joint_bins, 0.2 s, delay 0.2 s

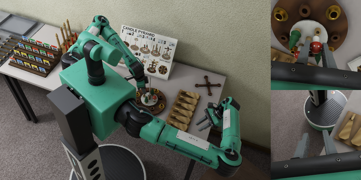R joints 76 72 -90 102 -59 99 -118, 412 -382 189, -59 37 -72, 53 85 0, 30. L joints 86 33 -112 126 59 -64 -123, 433 59 103, 17 -18 -97, 70 71 -1, 26. Torso joints 673. Base. Camera -389 -718 1473, 44 46 -77, 72 -70 -1

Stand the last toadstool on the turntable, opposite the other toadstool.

128 128 128 128 128 128 128 69 128 129 128 128 127 128 128 0 128 128 128 128
